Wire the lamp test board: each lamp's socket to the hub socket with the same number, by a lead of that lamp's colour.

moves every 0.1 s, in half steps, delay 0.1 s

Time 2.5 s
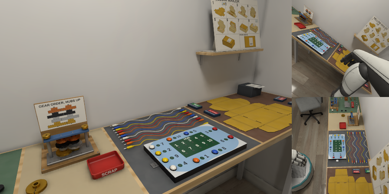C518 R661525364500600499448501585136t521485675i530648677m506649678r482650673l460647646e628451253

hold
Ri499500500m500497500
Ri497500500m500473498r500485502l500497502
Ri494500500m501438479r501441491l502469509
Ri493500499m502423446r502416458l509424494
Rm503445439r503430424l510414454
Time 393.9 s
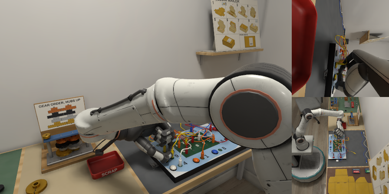C518 R523594379578555470543488590000t524554655i527577658m509564590r486560580l469559573e538521309

hold
Ri503483490
hold
hold
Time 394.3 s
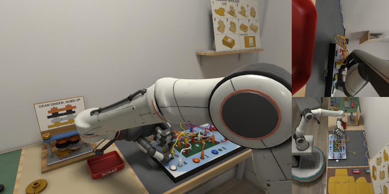C518 R522594379578555470543488590000t523554655i526577658m509564589r485561580l469559572e538521309

Ri503484490
Rt503511494i503489493m500500503r500499502l501499502
R503498499t502502498i500500497m500499508r500499505l501498504
Rt501496500i496507499m500496512r501495510l501497510
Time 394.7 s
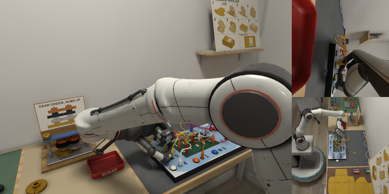C518 R523594379578555470543488590000t524554655i530577658m509564590r485561580l469559573e538521309

Rt501495500i497508499m500498511r500497511l501498506
Rt500494501i498508500m499500508
Rt500497500i499503500m500500503r500501504l500500502
Rt500499500m500501502r500501502
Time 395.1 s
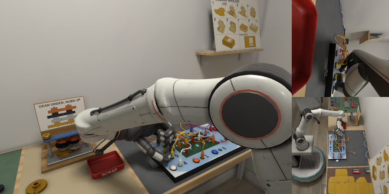C518 R522594379578555470543488590002t524549654i526585656m509561603r486556592l470556581e538521309

Ri500499500l500500503
hold
R503496499l501500502
R505490498502500501500
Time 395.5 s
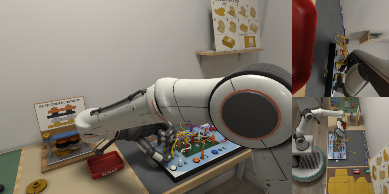C518 R522594379578555470543488590004t524548654i525585657m509562605r486557594l469556584e538521309

R509486496
R510484494501500503500
R507488495
R505492498
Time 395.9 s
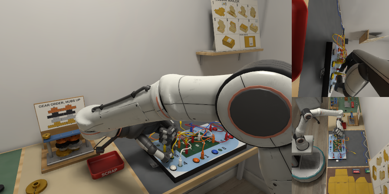C518 R524591378577556471543488589004t524548654i525585656m509562605r486557594l470556585e539520308

hold
hold
Rt500503500i500497500
Rt500505500i500495500
hold
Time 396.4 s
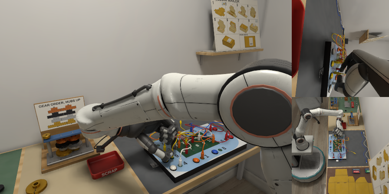C518 R524591378577556470543488589002t524550654i525584657m509562605r486557594l470556585e540520307

Rt500503500i501495500
Rt500503500i501495500
Rt500503500i501495500
Rt500499500i500498500
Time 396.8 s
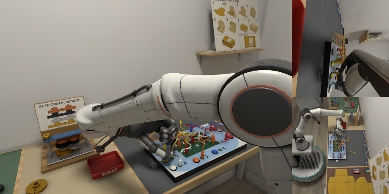C518 R524591378577556470543488589000t524554655i526578657m509562605r486557594l470556585e540520307

Rt500503498i500496498m500500499r500500499l500500499
Rt501508496i501492495m500500495r500500496l500500496
Rt502512495i502489494l501500496
Rm500500495r500500496l501501496
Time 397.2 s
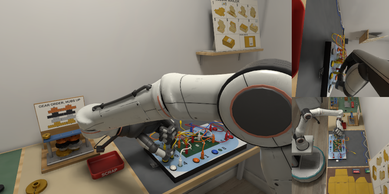C518 R524591378577556470543488589000t524554654i526576656m509562602r486557591l469556582e540520307

R503502499m500500496r500500496l501501496
R503506499t502512494i502489494m500500496r500500496
R504512497m500500496r500501496l500501497
R505514496m500500496r500501496l500501497
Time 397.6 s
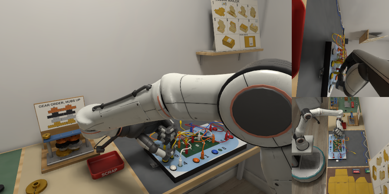C518 R524591378577556471543488589000t523555654i526576656m509562597r486557587l470557578e540520307

R505514496t503511495m500500496r500501496l500501497
R505514496m500500496r500501496l500501497
hold
R505512496m500501497r499502498l500501498
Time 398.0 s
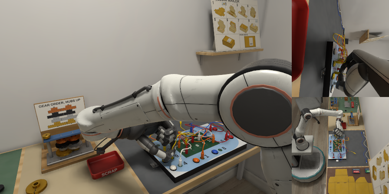C518 R524593378577557471543487589000t522556653i526576656m510562592r486558582l469559574e540520307

hold
hold
Rm500501499r500502499
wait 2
R505508496t503509497i502490496
R505502496t503508497i502491496
R505500496t503505498i501495498m500499504r500499502l501499502
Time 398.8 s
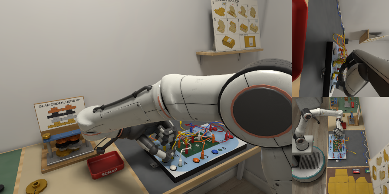C518 R524592378577557471543487589000t523556654i526576656m510564589r486561580l469559572e540520307

R505500496t502498500i500503500m499497510r500495505l501498504
Rt501493501i498508501m499501511r500497512l501497510
R504500497t500492501i498509500m499499512r500498510l501498506
R496496503t500493501i498507500m500500508r500500507l500499503
